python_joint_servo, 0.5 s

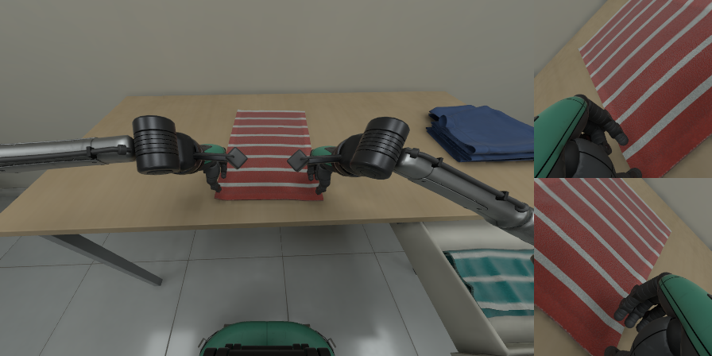R joints 63 51 -53 133 40 -91 58, 476 -124 854, 1 -2 -100, 99 12 1, 29, tips 15 25 124, 21 69 126, 4 69 125, -12 69 122, -28 71 109. L joints 110 57 -101 132 52 -71 74, 482 118 855, 2 0 -100, -99 14 -2, 16, tips 15 -25 124, 15 -69 125, 6 -44 75, -10 -40 66, -22 -39 59. Torso joints 161. Base. Head 0 35. Camera 188 0 1198, 66 0 -75, 0 -100 0
right.servo_j([1.106, 0.895, -0.931, 2.315, 0.704, -1.583, 1.010])
right.gripper.move(0.029)
right.move_thumb(0.015, 0.025, 0.124)
right.move_index(0.021, 0.069, 0.126)
right.move_middle(0.004, 0.069, 0.125)
right.move_ring(-0.012, 0.069, 0.122)
right.move_little(-0.028, 0.071, 0.109)
left.servo_j([1.914, 1.002, -1.756, 2.296, 0.910, -1.233, 1.300])
left.gripper.move(0.016)
left.move_thumb(0.015, -0.025, 0.124)
left.move_index(0.015, -0.069, 0.125)
left.move_middle(0.006, -0.044, 0.075)
left.move_ring(-0.010, -0.040, 0.066)
left.move_little(-0.022, -0.039, 0.059)
torso.move(0.161)
base.move(0.000, 0.000, 0.000)
head.move(0.000, 0.612)

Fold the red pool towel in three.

right.servo_j([1.026, 0.916, -0.956, 2.293, 0.621, -1.486, 1.048])
right.move_thumb(0.015, 0.024, 0.124)
right.move_index(0.021, 0.069, 0.125)
right.move_ring(-0.012, 0.070, 0.122)
right.move_little(-0.028, 0.072, 0.109)
left.servo_j([1.849, 0.966, -1.801, 2.271, 0.793, -1.212, 1.371])
left.move_thumb(0.016, -0.025, 0.125)
left.move_index(0.015, -0.068, 0.125)
left.move_ring(-0.010, -0.040, 0.065)
left.move_little(-0.021, -0.040, 0.059)
